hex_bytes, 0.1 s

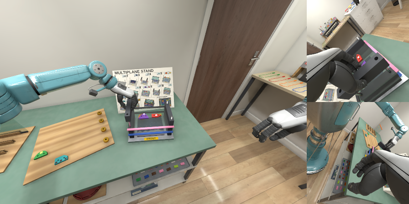R 390 324 203, 0 100 0, -100 0 4, 26, tips 16 26 125, 24 67 126, 6 68 126. L -127 371 409, 1 100 0, -100 1 -7, 19, tips 15 -29 124, 24 -63 125, 6 -62 125. Base. Head 4 39. Camera 556, 0 63 77, 100 0 0

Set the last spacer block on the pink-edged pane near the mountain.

800800800800800800B9880080080080080080080080080080080280D800800800F63800800800800800800800800800800800800800800
